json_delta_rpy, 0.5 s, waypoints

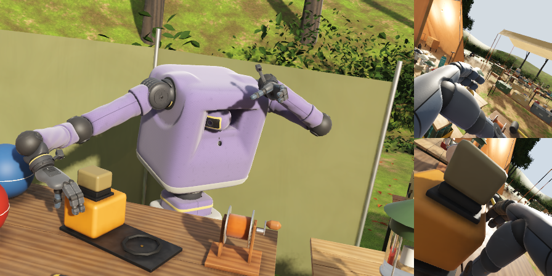R 439 -680 82, 21 16 -96, 93 25 25, 83, tips 17 -11 104, 26 92 107, 7 92 107. L 459 -42 383, 34 -89 -30, -94 -30 -19, 83, tips 17 11 104, 26 -92 107, 7 -92 107. Camera 1522 -1033 617, -78 57 -27, 56 82 12

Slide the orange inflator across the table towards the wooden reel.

{"right": {"position": {"x": -6.7, "y": 27.9, "z": 0.1}, "rotation": {"roll": -0.2, "pitch": 0.0, "yaw": 1.8}, "index": {"index_x": 0.0, "index_y": -0.2, "index_z": 0.1}, "middle": {"middle_x": 0.0, "middle_y": -0.2, "middle_z": 0.1}}, "left": {"position": {"x": -0.1, "y": 0.4, "z": 0.0}, "rotation": {"roll": -0.1, "pitch": -0.1, "yaw": 0.0}}}
